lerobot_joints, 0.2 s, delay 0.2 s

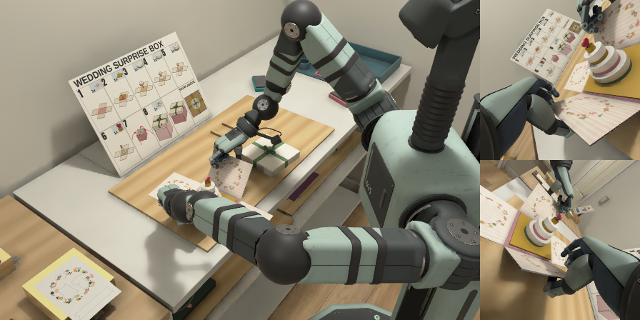R joints 142 13 -37 130 -56 15 -61, 447 -278 65, 19 9 -98, 88 42 21, 24, tips 14 14 90, 13 65 91, 5 36 63, -8 34 56. L joints 102 11 66 77 17 -9 -77, 575 -112 69, 12 -25 -96, -40 87 -28, 24, tips 13 -14 91, 13 -64 92, 5 -36 62, -9 -34 56. Torso joints 636. Base. Camera 468 718 880, -5 -78 -62, -100 6 1
{"right_j1.pos": 141.7, "right_j2.pos": 13.2, "right_j3.pos": -36.8, "right_j4.pos": 130.1, "right_j5.pos": -55.8, "right_j6.pos": 14.7, "right_j7.pos": -61.3, "right_grip.pos": 30, "right_thumb_x.pos": 13.5, "right_thumb_y.pos": 14.0, "right_thumb_z.pos": 90.2, "right_index_x.pos": 13.4, "right_index_y.pos": 64.7, "right_index_z.pos": 91.3, "right_middle_x.pos": 5.2, "right_middle_y.pos": 36.3, "right_middle_z.pos": 62.8, "right_ring_x.pos": -8.3, "right_ring_y.pos": 33.7, "right_ring_z.pos": 55.8, "left_j1.pos": 101.5, "left_j2.pos": 11.2, "left_j3.pos": 65.9, "left_j4.pos": 77.0, "left_j5.pos": 16.8, "left_j6.pos": -8.8, "left_j7.pos": -77.0, "left_grip.pos": 30, "left_thumb_x.pos": 12.8, "left_thumb_y.pos": -13.9, "left_thumb_z.pos": 90.9, "left_index_x.pos": 13.4, "left_index_y.pos": -64.3, "left_index_z.pos": 91.7, "left_middle_x.pos": 5.0, "left_middle_y.pos": -36.5, "left_middle_z.pos": 62.4, "left_ring_x.pos": -8.6, "left_ring_y.pos": -34.0, "left_ring_z.pos": 55.5, "t1.pos": 635.5, "forward.pos": 0.0, "left.pos": 0.0, "turn_left.pos": 0.0}

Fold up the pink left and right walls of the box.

{"right_j1.pos": 143.5, "right_j2.pos": 4.0, "right_j3.pos": -31.4, "right_j4.pos": 128.4, "right_j5.pos": -50.5, "right_j6.pos": 15.7, "right_j7.pos": -48.2, "right_grip.pos": 29, "right_thumb_x.pos": 13.5, "right_thumb_y.pos": 14.0, "right_thumb_z.pos": 91.2, "right_index_x.pos": 13.4, "right_index_y.pos": 64.8, "right_index_z.pos": 91.3, "right_middle_x.pos": 5.2, "right_middle_y.pos": 36.3, "right_middle_z.pos": 62.2, "right_ring_x.pos": -8.3, "right_ring_y.pos": 33.7, "right_ring_z.pos": 56.1, "left_j1.pos": 103.7, "left_j2.pos": 7.7, "left_j3.pos": 67.0, "left_j4.pos": 79.0, "left_j5.pos": 19.3, "left_j6.pos": -5.8, "left_j7.pos": -73.0, "left_grip.pos": 29, "left_thumb_x.pos": 13.8, "left_thumb_y.pos": -13.9, "left_thumb_z.pos": 89.9, "left_index_x.pos": 13.4, "left_index_y.pos": -64.5, "left_index_z.pos": 91.7, "left_middle_x.pos": 5.0, "left_middle_y.pos": -36.5, "left_middle_z.pos": 62.6, "left_ring_x.pos": -8.6, "left_ring_y.pos": -34.0, "left_ring_z.pos": 54.8, "t1.pos": 635.4, "forward.pos": 0.0, "left.pos": 0.0, "turn_left.pos": 0.0}
